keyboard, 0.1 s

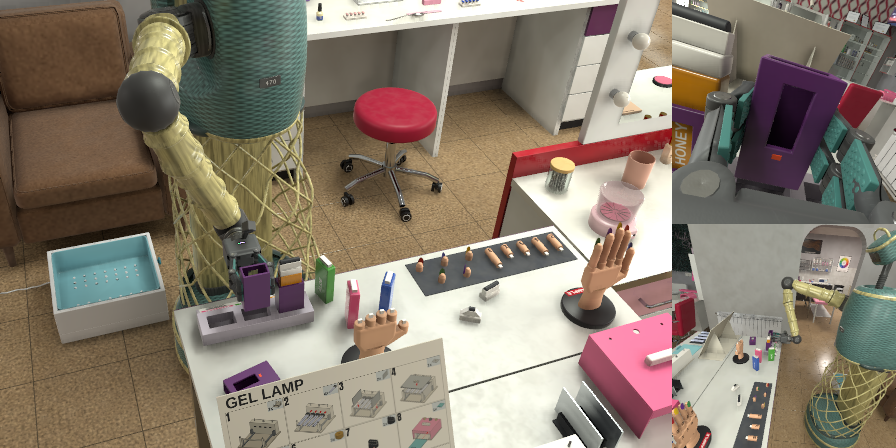R -127 1138 1176, 34 0 -94, -94 0 -34, 59. Camera 1258, 3 63 78, 100 -5 0

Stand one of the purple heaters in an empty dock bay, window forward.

> d1 f2 x10
